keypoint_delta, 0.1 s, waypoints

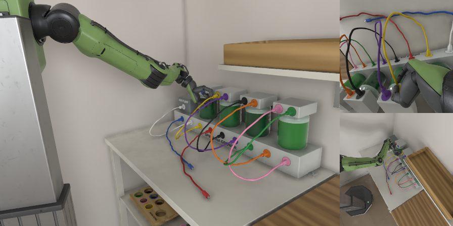R 187 278 1161, 93 9 -34, -7 100 6, 0, tips 17 35 106, 18 57 108, 6 43 74, -10 41 66. Base. Camera 508, -2 28 96, 100 6 0

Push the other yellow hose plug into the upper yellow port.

R500499500501496500500505501t500501500i500498500m500500500r500501499
